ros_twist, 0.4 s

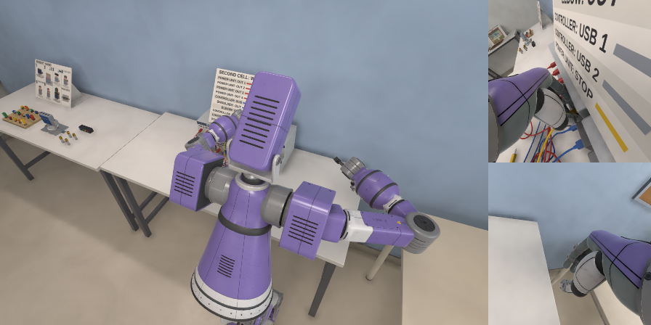R 467 -307 192, 7 6 -100, 78 -62 2, 21, tips 15 29 124, 24 65 125, 7 66 125, -10 41 66. L 607 411 125, 10 1 -99, -5 -100 -1, 8, tips 16 -34 125, 23 -58 126, 4 -57 125, -10 -43 56. Base. Camera -445 -245 1113, 64 34 -69, 44 -90 -3

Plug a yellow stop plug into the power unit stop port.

right_twist: {linear: {x: 0.000, y: 0.000, z: 0.000}, angular: {x: 0.00, y: 0.00, z: 0.00}}
right_gripper: {position: 0.023}
right_thumb: {thumb_x: 0.000, thumb_y: 0.000, thumb_z: 0.000}
right_index: {index_x: 0.000, index_y: 0.000, index_z: 0.000}
right_middle: {middle_x: 0.000, middle_y: 0.000, middle_z: 0.000}
right_ring: {ring_x: 0.000, ring_y: 0.000, ring_z: 0.000}
left_twist: {linear: {x: 0.000, y: 0.000, z: 0.000}, angular: {x: 0.00, y: 0.00, z: 0.00}}
left_gripper: {position: 0.024}
left_thumb: {thumb_x: -0.001, thumb_y: 0.024, thumb_z: 0.001}
left_index: {index_x: 0.002, index_y: -0.024, index_z: 0.001}
left_middle: {middle_x: 0.001, middle_y: -0.029, middle_z: 0.001}
left_ring: {ring_x: 0.000, ring_y: 0.003, ring_z: 0.012}
cmd_vel: {linear: {x: 0.000, y: 0.000}, angular: {z: 0.000}}
